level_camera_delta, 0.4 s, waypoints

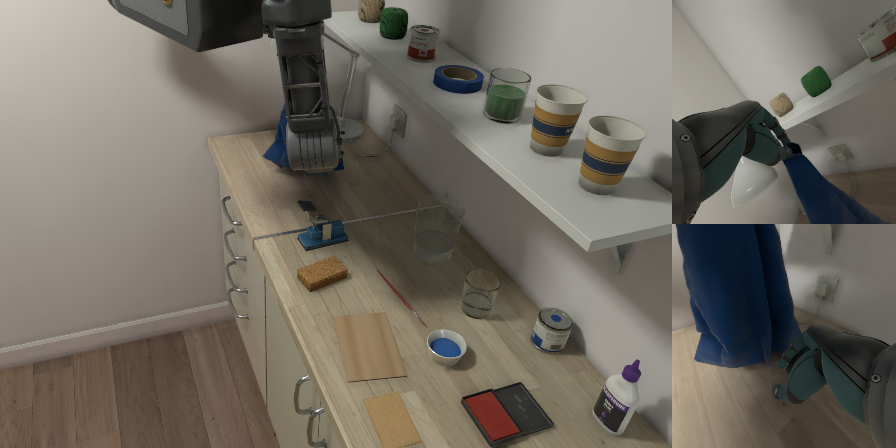R -19 872 1511, -42 84 33, 57 -3 82, 27, tips 15 26 124, 21 67 125, 4 68 125, -12 68 122. L -50 532 1604, 39 82 41, -56 57 -60, 0, tips 17 -47 123, 21 -63 124, 4 -51 125, -13 -53 121. Base. Camera 958, 3 57 82, 100 -6 0

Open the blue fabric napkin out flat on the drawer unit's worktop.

R503509513504512510501t500500500i500501500m500499500r500500500 L500500500t499497499i500501500m501502499r500500500
